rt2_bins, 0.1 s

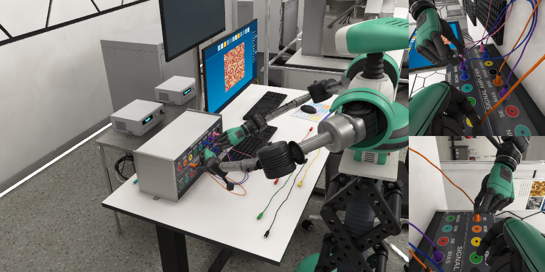R 594 21 151, 80 19 -56, -4 96 28, 8, tips 18 30 106, 18 64 108, 6 44 74, -10 40 66, -21 39 60. L 619 178 147, 84 -8 -54, 3 99 -9, 0, tips 18 -40 107, 19 -52 109, 6 -45 62, -10 -43 56, -22 -42 51. Base. Camera -37 1357 1031, 41 -78 -48, -90 -43 -6

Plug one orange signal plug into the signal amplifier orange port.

0 129 128 127 128 128 128 233 128 128 128 128 128 128 128 128 128 128 128 128 128 128 128 128 128 128 128 128 128 255 128 128 128 128 128 128 128 128 128 128 128 128 128 128 128 128 128 128
